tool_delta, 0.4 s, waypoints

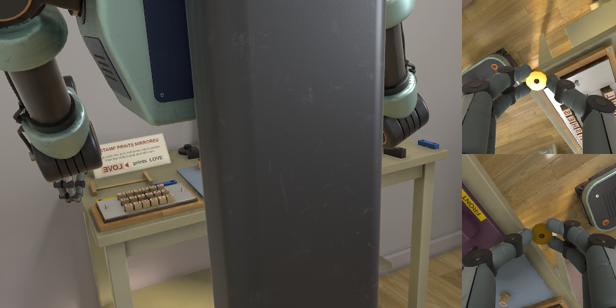R 159 383 1135, 0 100 0, -4 0 -100, 15, tips 0 -15 145, 12 16 147, -12 17 147. L -386 384 1003, 0 100 -1, 14 1 99, 15, tips 0 16 145, 12 -17 147, -12 -16 146. Base. Camera 479, -2 30 95, 100 7 0

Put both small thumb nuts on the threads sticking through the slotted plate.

R420499500500500490485t500513495i500490497m500489496 L474556505499500490485t500488495i500512496m500509496 B500500500
